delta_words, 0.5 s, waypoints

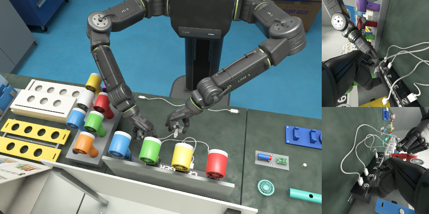R -147 815 374, -16 75 -64, 97 0 -23, 12, tips 14 22 90, 14 57 92, 5 37 62, -8 33 56, -18 33 50. L -24 764 379, -16 76 -62, 97 1 -24, 3, tips 15 -28 91, 15 -49 92, 5 -38 52, -9 -36 47, -19 -35 43. Base. Camera 1701, -8 83 54, 99 10 0

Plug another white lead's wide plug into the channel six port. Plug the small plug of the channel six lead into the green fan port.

R left 1 down 61 near 15 tipaway 1 cw 1 tipright 1 open 1t500500501i499500500m500500499r500500500l500500500 L down 1 near 1 close 3t501488494i502512492m500500500r500499499l500500500 B500500500
